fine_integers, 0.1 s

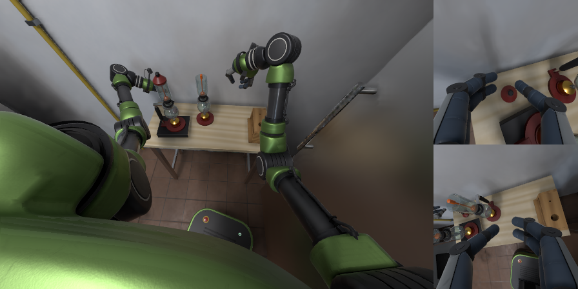R 633 137 372, 41 27 -87, 17 -96 -21, 21, tips 0 -19 146, 12 19 146, -12 19 146. L 678 601 169, 66 -12 -74, -10 -99 7, 29, tips 0 24 145, 12 -22 146, -12 -23 146. Camera 99 27 751, 49 18 -85, 36 -93 0
63292,13732,37177,-28139,-1773,-6402,2106,0,-1947,14579,1151,1864,14637,-1152,1875,14641,67809,60131,16910,28368,-1064,10740,2941,0,2402,14517,1152,-2235,14632,-1151,-2264,14648

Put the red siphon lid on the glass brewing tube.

62827,10943,37164,-27645,209,-4352,2102,0,-1940,14583,1151,1875,14632,-1151,1872,14617,67788,58153,11474,28662,-4367,11507,2971,0,2426,14524,1151,-2268,14641,-1152,-2211,14633
